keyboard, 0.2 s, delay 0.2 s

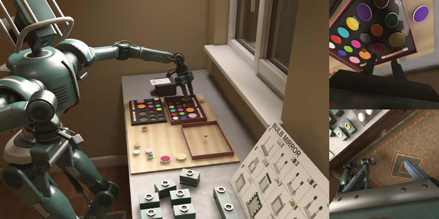R -294 559 681, 0 100 0, -21 0 -98, 110. L 108 801 1635, 27 94 -21, 59 1 80, 42. Base. Camera 878, -2 48 88, 100 3 0

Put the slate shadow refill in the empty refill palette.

L> d15 f1 w7 q8 l2
